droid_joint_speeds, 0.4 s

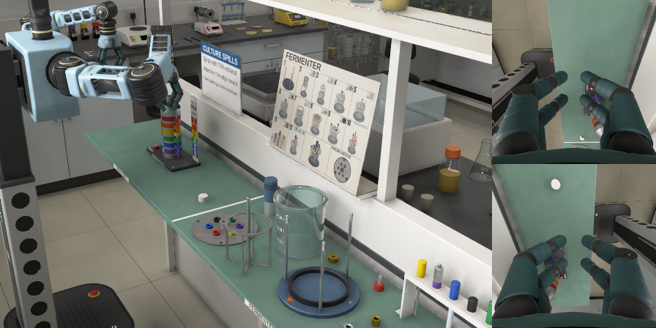R joints 96 67 -78 130 -78 101 66, 360 -220 310, 0 0 -100, -100 4 0, 19, tips 19 -17 131, 19 18 131, -19 17 131, -19 -17 131. L joints 105 82 -89 127 -79 102 45, 363 315 309, 0 0 -100, 100 -1 0, 16, tips 19 16 131, 19 -16 131, -19 -16 131, -19 16 131. Torso joints 758. Base. Camera -360 -1949 925, 46 79 -41, 86 -51 0

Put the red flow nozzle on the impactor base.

[0.00, -0.01, 0.00, 0.00, 0.00, 0.00, 0.01, 0.83, 0.000, 0.000, 0.000, 0.000, 0.000, 0.000, 0.000, 0.000, 0.000, 0.000, 0.000, 0.000, 0.00, 0.01, 0.00, 0.00, 0.00, 0.00, -0.01, 0.85, 0.000, 0.000, 0.000, 0.000, 0.000, 0.000, 0.000, 0.000, 0.000, 0.000, 0.000, 0.000, 0.000, 0.000, -0.102, 0.005]
